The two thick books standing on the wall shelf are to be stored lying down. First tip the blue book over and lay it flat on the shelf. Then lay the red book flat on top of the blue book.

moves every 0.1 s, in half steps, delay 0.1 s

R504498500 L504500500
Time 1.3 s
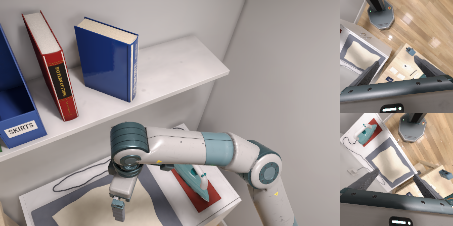C552 R494680318500600500477500403128e574641326 L467668201500600500478500403128e534641168

R508492508500508502500
R519482519502522504500e511502517
R532466538502542510500e528502539 L504498498
R545452558503560516500e545504558
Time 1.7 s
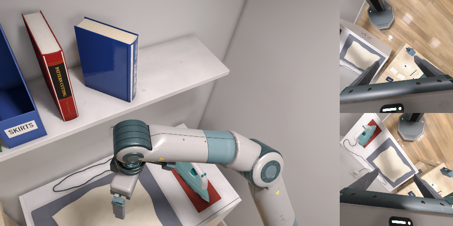C552 R495678319499600501471500404128e575641327 L467668201500600500477500403128e534641168

R552438576499578524500e567500567
R556428587496594532500e584498572
R553424592488602541500e594504577
R548424590482604547500e594516581
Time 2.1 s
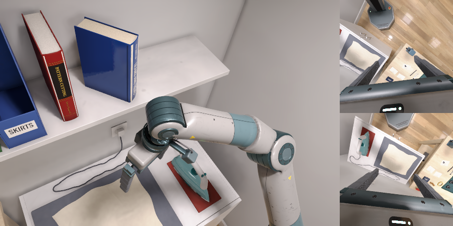C552 R503668332485599504431492428128e587640338 L467667201500600500477500403128e534641168

R538428586476602551500e592526582
R532430583469600556500e586534582
R524434577463596558500e578546584
R518436571455592562500e566560585
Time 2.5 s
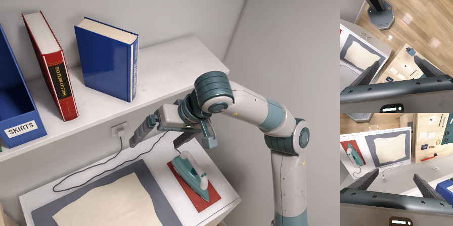C552 R509656347458591507410460482128e604644352 L467667201500600500477500403128e534641168

R511438568451586564500e552572586
R507442564445582567500e538586584
R503442562439576567500e526592581
R501444558435570571500e520594575
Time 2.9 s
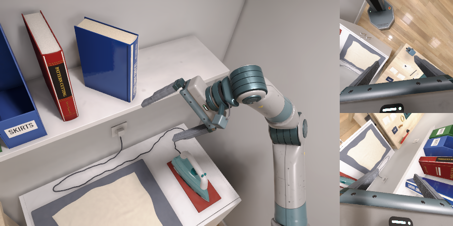C552 R511646359431572511437433539128e615655367 L467667201500600500477500403128e534641168

R497444556432564573500e525590565
R497446554430560576500
R495446552428554578500
R492448548428546580500
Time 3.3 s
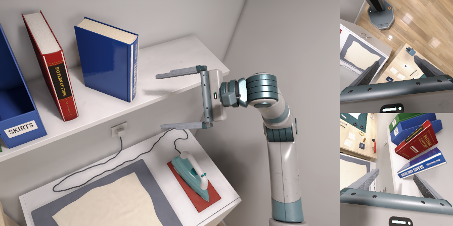C552 R510637370412543519489442581128e620670378 L467668201500600500477500403128e534641168

R490452545432538579500
R488458539440530573500
R489466531451520562500
R491474522462514550500
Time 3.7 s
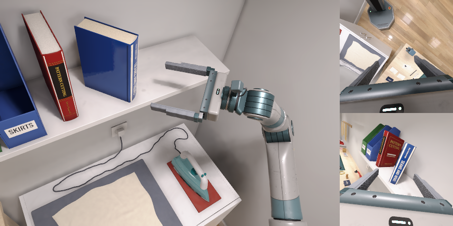C552 R508629378405511530527481594128e624682385 L467667201500600500477500403128e534641168

R497482512476508533500
hold
R502494498
hold
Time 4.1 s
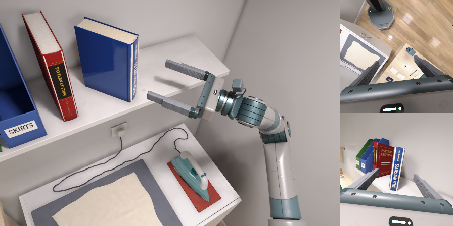C552 R507627381406497533533500594128e625687387 L467668201500600500477500403128e534641168

hold
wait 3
R504496494
hold
hold
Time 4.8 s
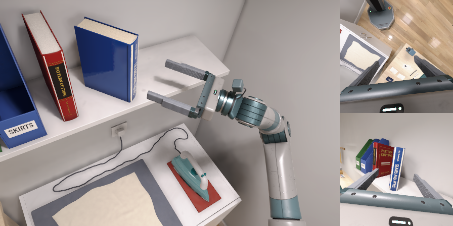C552 R507627381406497533533500594128e625687387 L467668201500600500477500403128e534641168

R504496494
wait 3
R488496503500502500497e494490496
R470494507500502500491e484482493
R451494514500504498500
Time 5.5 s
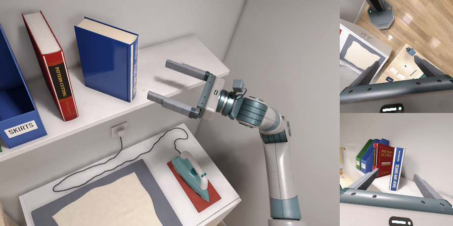C552 R507626381406497534534500594127e624687387 L467667201500600500477500403128e534641168

R441494519500506498497
R443494519498506498500
R451492516498504498500
R470494509
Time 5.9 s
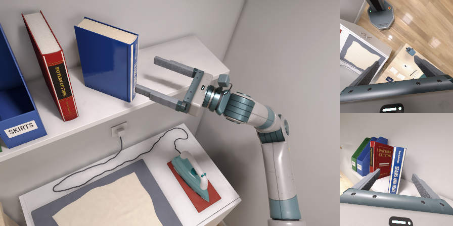C552 R498626384407499536536500593116e619683385 L467668201500600500478500403128e534641168

hold
hold
hold
hold
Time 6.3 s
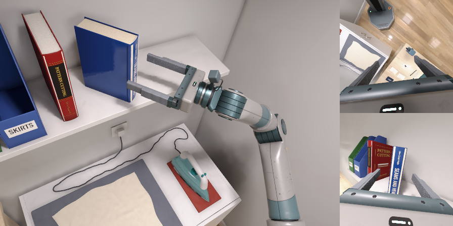C552 R494625386407500537537500593116e616681384 L467667201500600500477500403128e534641168

hold
hold
R490496500
R478496505502502500500
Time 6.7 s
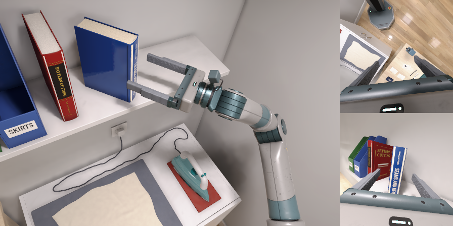C552 R494626386407500537537500593116e616681384 L467668201500600500477500403128e534641168

R461498512
R451498514
R451498516e467484488
R459498514500500500500
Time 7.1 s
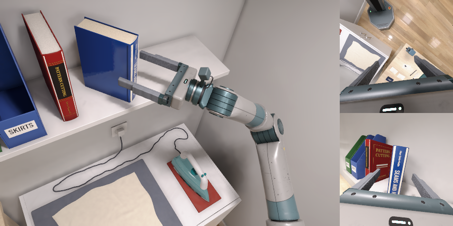C552 R487625389407500538538500593116e612680383 L467667201500600500477500403128e534641168

R476496507
hold
R502496498500500500500
R504496496500500500460
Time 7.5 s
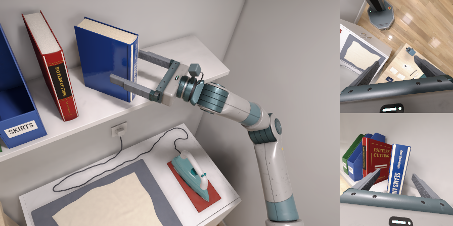C552 R482626390407500538538500593116e609678381 L467667201500600500477500403128e534641168

R502496494500500500460
R502496494500500500460
R502496496500500500460
R504498496500500500460
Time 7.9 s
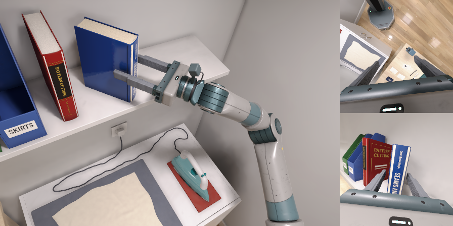C552 R482626390407500538538500593076e609678381 L467668201500600500477500403128e534641168

R504496496500500500460
R504498496502500500460
R504498498502502500490
R504498498502502500490
R504498498502500500490
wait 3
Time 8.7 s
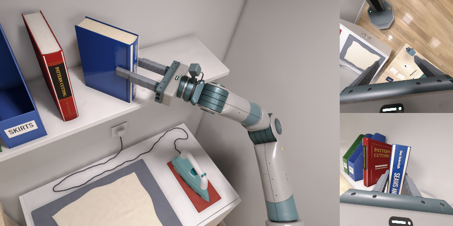C552 R482626390407500537537500593050e609678381 L467668201500600500477500403128e534641168

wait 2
R508496500494506502500
R514494499486514507500
R522494495479524511500
R529494485477532513500
R533496474475536515500
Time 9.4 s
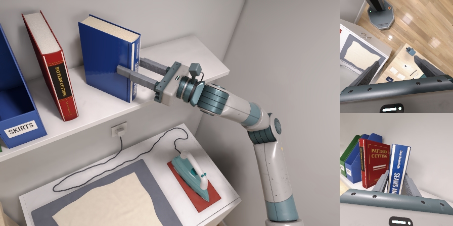C552 R483625391410501543543505590050e608677381 L467668202500600500477500403128e534641168

R535496470477536517500
R534498468477536519500 L502500496
R539498470477536523500e473470475
R541500472479536525500
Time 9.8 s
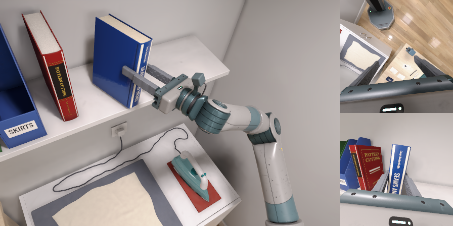C552 R489625388422501562561521577050e604673377 L467667201500600500478500403128e534641168

R545502474479534527500
R545504478479530529500 L504498496
R547508478477526529500
R547512480476520531500
